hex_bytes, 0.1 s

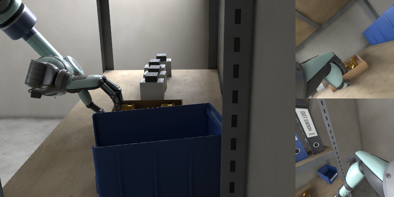R -485 -10 695, 72 66 22, 40 -14 -91, 96, tips 15 -12 123, 21 106 124, 4 106 125, -13 107 122. L -114 361 932, 56 82 -4, -82 57 7, 22, tips 15 -29 124, 21 -65 125, 4 -66 125, -12 -66 122. Camera 1335, -2 33 94, 100 5 0

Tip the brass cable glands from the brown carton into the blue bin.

8008008008008008000008008008008008008008008008008008008007FF80D800800800800C5F800800800800800800800800800800800800
